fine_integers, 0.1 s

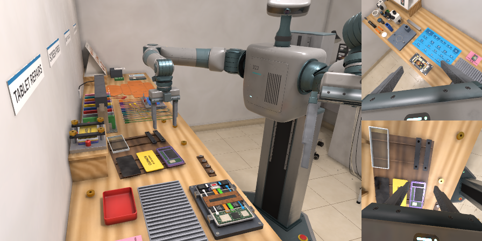R 470 -256 876, 0 0 -100, -98 20 0, 83. L 577 540 1104, 41 25 -88, 52 -85 0, 128. Base. Camera 1042 697 1361, -53 -76 -39, -82 57 1
46980,-25555,87636,19812,-24327,44,8320,57685,53960,110429,-28095,-7905,-7160,12800,0,0,0

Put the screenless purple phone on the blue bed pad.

48877,-20830,85003,19924,-24326,-23,8320,57655,53983,110272,-28099,-7894,-7153,12800,-8,-12,0
